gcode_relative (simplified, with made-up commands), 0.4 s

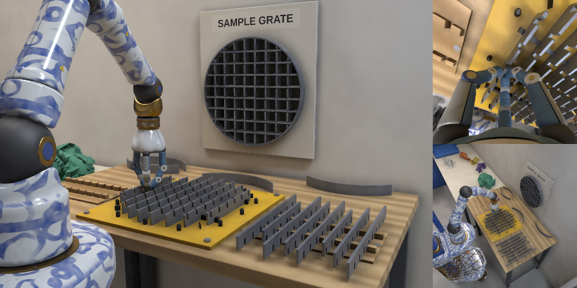R 502 121 49, 0 5 -100, 2 -100 -5, 5, tips 0 -14 147, 6 5 147, -8 5 147. Base. Camera -335 -613 354, 84 52 -18, 53 -85 -2

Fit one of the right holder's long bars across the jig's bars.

G91 G1 X-3.7 Y-86.6 Z26.3 A-0.7 B-0.2 C0.0 S22.5
M100 (thumb) 0.0 -7.9 0.2
M100 (index) 10.8 5.1 -0.2
M100 (middle) -9.0 5.2 -0.1
